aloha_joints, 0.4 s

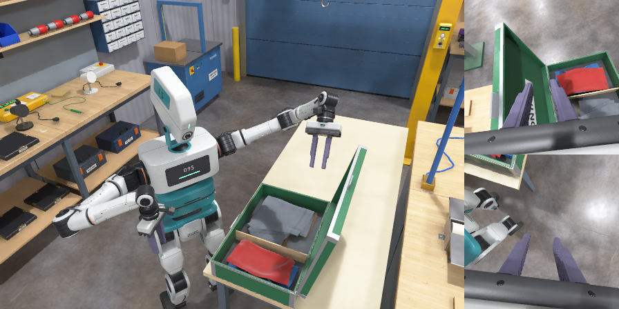R joints 96 60 -72 127 -73 105 28, 336 -229 276, 1 2 -100, 67 -74 -1, 45. L joints 132 63 -93 65 -59 98 -46, 509 392 522, 43 -48 -76, -84 -52 -14, 34. Torso joints 397. Base. Camera 1282 -394 1319, -72 39 -57, 50 87 -4
[2.310, 1.099, -1.621, 1.138, -1.030, 1.710, -0.807, 0.27, 1.678, 1.042, -1.263, 2.222, -1.274, 1.827, 0.496, 0.35, 0.397, 0.000, 0.000, 0.000]

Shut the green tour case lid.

[2.266, 1.038, -1.586, 0.871, -1.032, 1.717, -1.021, 0.27, 1.633, 1.191, -1.224, 2.218, -1.292, 1.864, 0.078, 0.35, 0.397, 0.000, 0.000, 0.000]
